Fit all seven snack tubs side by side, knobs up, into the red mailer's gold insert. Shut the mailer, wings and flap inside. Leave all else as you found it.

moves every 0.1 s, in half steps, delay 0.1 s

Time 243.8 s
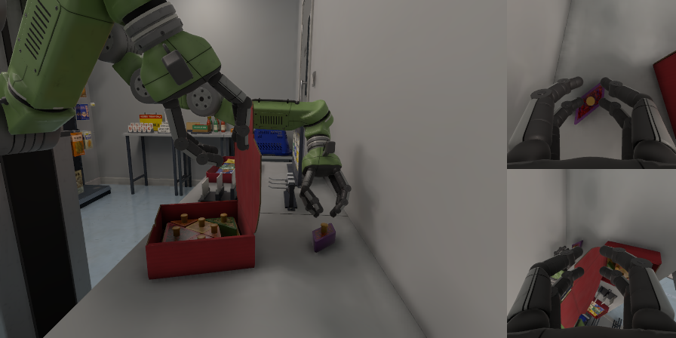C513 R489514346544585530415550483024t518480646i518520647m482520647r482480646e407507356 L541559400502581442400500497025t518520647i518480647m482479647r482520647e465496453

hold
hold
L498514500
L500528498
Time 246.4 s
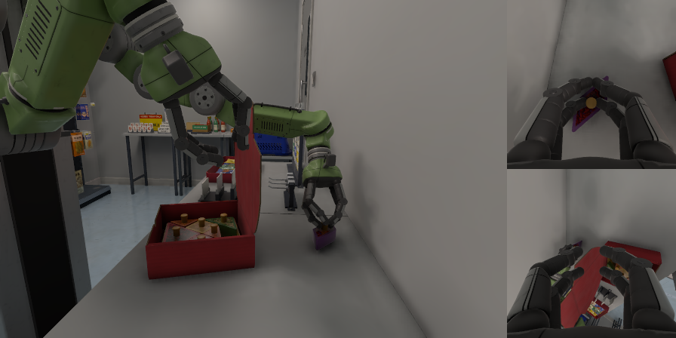C513 R489514346544585530415550483024t518480646i518520647m482520647r482480646e407507356 L542565400502582443400500497000t518507646i518495646m482487647r482514646e467495452

L520476541500476500500
L523488544500470500500
L525496544500466500500
L525502544500464500500
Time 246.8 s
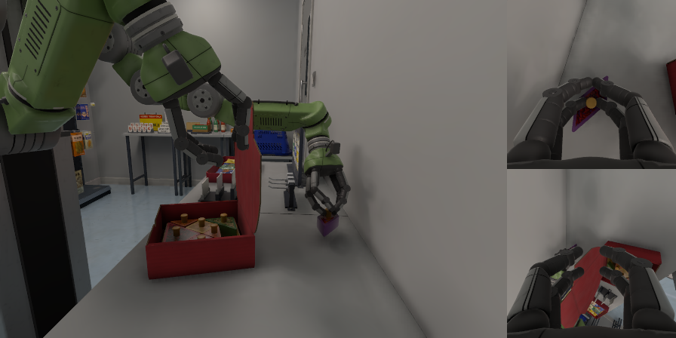C513 R489514346544585530415550483024t518480646i518520647m482520647r482480646e407507356 L547560407511582444402500481000t518507646i518494646m482486647r482514647e464497456

L523508544500466500500
L520518541500468500500
L516524531502474498500
L507530517502482498500
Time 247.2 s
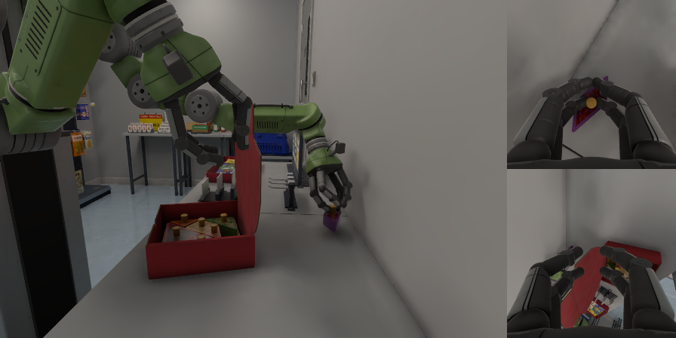C513 R489514346544585530415550483024t518480646i518520647m482520647r482480646e407507356 L552562415522582447408499460000t518507646i518494646m482486647r482514647e461501459

L501522506500490500500
L498510502500496500500
hold
hold
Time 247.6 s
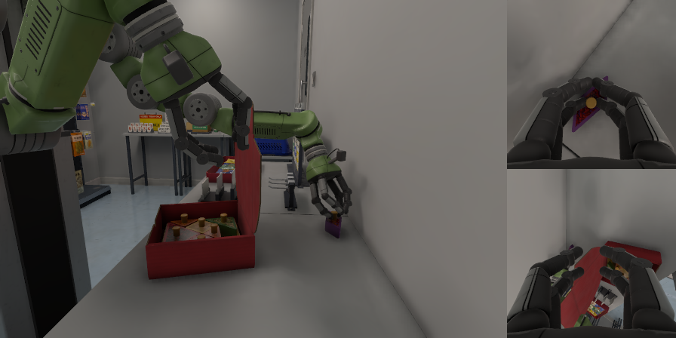C513 R489514346544585530415550483024t518480646i518520647m482520647r482480646e407507356 L554567418529582451414500450000t518507646i518494646m482486647r482514647e460503459

hold
hold
hold
hold
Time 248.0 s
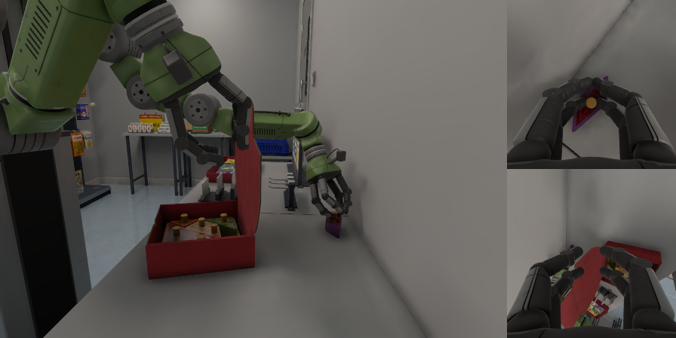C513 R489514346544585530415550483024t518480646i518520647m482520647r482480646e407507356 L554567418529582451414500450000t518507646i518494646m482486647r482514647e460503459

hold
Lt500499500i500502499m500505498r500495498
Lt500505500i500496500m500500499r500500499
Lt500511501i500488501m500496500r500505500
Lt500512501i500486501m500494500r500506500
